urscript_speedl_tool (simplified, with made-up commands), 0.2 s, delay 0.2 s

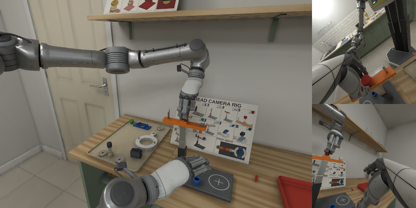R 92 400 416, 49 66 57, 76 -64 10, 104, tips 9 -10 133, 25 112 135, 6 113 135, -11 113 131. L 118 313 647, 0 100 0, 42 0 91, 29, tips 15 -28 134, 27 -73 135, 7 -72 136, -11 -47 60. Base. Camera 624, 0 38 92, 100 1 0

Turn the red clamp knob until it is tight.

right: speedl(in_tool([0.000, 0.000, 0.000, 0.00, 0.00, 0.00]), a=5)
right: rq_move(0)
right: set_thumb([0.000, 0.000, 0.000])
right: set_index([0.000, 0.000, 0.000])
right: set_middle([0.000, 0.000, 0.000])
right: set_ring([0.000, 0.000, 0.000])
left: speedl(in_tool([0.001, 0.000, 0.001, -0.01, 0.02, -1.83]), a=5)
left: rq_move(155)
left: set_thumb([-0.003, 0.016, 0.000])
left: set_index([-0.003, -0.023, 0.001])
left: set_middle([-0.002, -0.032, -0.004])
left: set_ring([0.000, 0.004, 0.020])
set_base([0.000, 0.000, 0.00])
